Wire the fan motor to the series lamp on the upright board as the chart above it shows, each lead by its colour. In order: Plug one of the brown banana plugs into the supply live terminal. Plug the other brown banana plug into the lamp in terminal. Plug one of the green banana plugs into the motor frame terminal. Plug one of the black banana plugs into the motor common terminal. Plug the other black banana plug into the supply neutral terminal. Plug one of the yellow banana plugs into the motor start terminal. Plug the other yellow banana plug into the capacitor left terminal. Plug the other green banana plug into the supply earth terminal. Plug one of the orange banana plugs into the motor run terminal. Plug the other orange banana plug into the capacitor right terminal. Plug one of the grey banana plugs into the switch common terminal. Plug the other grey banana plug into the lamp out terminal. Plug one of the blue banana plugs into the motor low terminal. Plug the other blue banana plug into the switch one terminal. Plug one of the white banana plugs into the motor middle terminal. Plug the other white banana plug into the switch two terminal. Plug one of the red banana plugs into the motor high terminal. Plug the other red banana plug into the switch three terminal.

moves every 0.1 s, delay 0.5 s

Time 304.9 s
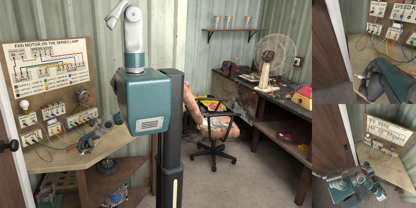C521 R402670509484585450411509544001t518535606i518557608m507544564r490542557l478541551e512614541

R487484518486522495500e485508506
R486483520486523495500e482513502
R484482522486523495500
R482481524486522495500t501505498
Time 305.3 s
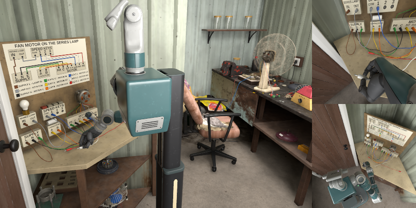C521 R401662510471575440432528568001t518534606i519557608m507545563r489542557l478541551e515620529

R481481527486522494500
R479481529486522494500r500501500
R478481531486523495500t501506497i501494497
R477481532486523495500t501507496i501493496r500501499
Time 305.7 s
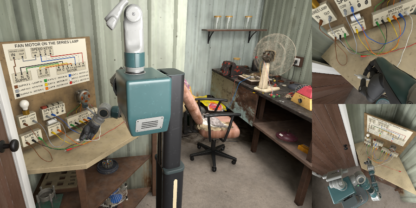C521 R395655517456565438461548578001t518534606i519557608m507545563r489542557l478541551e510625529

R476481532486522494500t501508496e455503517
R474482533486522494500t501509496i502492496m500501499e454499519
R469485536487522495500i502491495e451497518
R465489537489520496500t501510496e451494517
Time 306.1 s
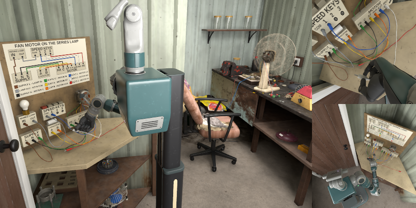C521 R386646530441556442492567574001t518534606i519557608m507545563r490542557l478541551e495632531

R463498534493512497500e459490515
R465507528e468489513
R471507521500501500500e476490510
R480504515
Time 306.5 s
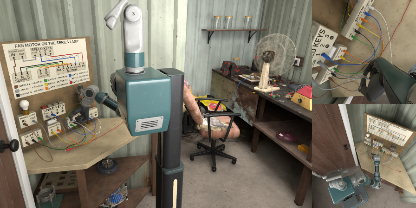C521 R375638545427550454520581556001t518535606i519556608m507545563r490543556l478541551e476634537

R490501508
Rt501508496i501492496l500501500
Rt501505497i500494497
Rt501504498i500495497
